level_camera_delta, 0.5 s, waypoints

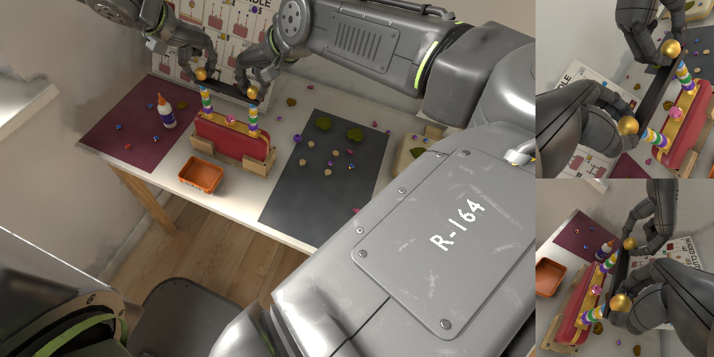R -11 390 424, 2 100 0, -77 2 64, 17, tips 14 25 104, 20 55 105, 6 53 104, -8 33 49, -18 33 44. L -123 390 473, -1 100 -2, -78 -2 -63, 16, tips 11 -24 103, 21 -53 105, 5 -53 104, -8 -35 48, -18 -35 43. Base. Camera 644, 4 87 50, 100 -4 0

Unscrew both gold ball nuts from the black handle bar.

R500500500499423503485t499514496i498491497m500493497r499501499l500501499 L502499501502424500485t504487496i498508498m500506498r499499499l500500500 B500500500
